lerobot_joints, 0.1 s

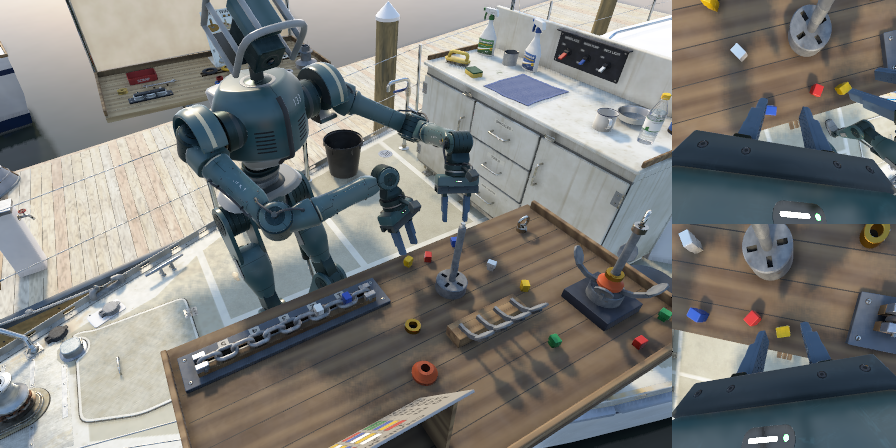R joints 65 -4 -72 75 -142 91 62, 523 101 80, 42 5 -91, 15 -99 1, 46. L joints 52 43 -39 90 -113 87 -12, 564 251 119, 30 -27 -91, -67 -74 0, 46. Torso joints 428. Base. Camera 1070 -621 913, -58 50 -64, 67 74 -3
{"right_j1.pos": 65.0, "right_j2.pos": -4.3, "right_j3.pos": -71.6, "right_j4.pos": 75.5, "right_j5.pos": -142.3, "right_j6.pos": 90.8, "right_j7.pos": 61.5, "right_grip.pos": 42, "left_j1.pos": 52.5, "left_j2.pos": 43.2, "left_j3.pos": -39.2, "left_j4.pos": 90.1, "left_j5.pos": -113.2, "left_j6.pos": 87.2, "left_j7.pos": -11.8, "left_grip.pos": 42, "t1.pos": 428.4, "forward.pos": 0.0, "left.pos": 0.0, "turn_left.pos": 0.0}

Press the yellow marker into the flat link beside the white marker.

{"right_j1.pos": 64.1, "right_j2.pos": -5.2, "right_j3.pos": -72.2, "right_j4.pos": 73.7, "right_j5.pos": -143.5, "right_j6.pos": 89.3, "right_j7.pos": 62.8, "right_grip.pos": 42, "left_j1.pos": 52.0, "left_j2.pos": 44.3, "left_j3.pos": -38.7, "left_j4.pos": 90.4, "left_j5.pos": -114.1, "left_j6.pos": 86.8, "left_j7.pos": -8.8, "left_grip.pos": 42, "t1.pos": 428.3, "forward.pos": 0.0, "left.pos": 0.0, "turn_left.pos": 0.0}
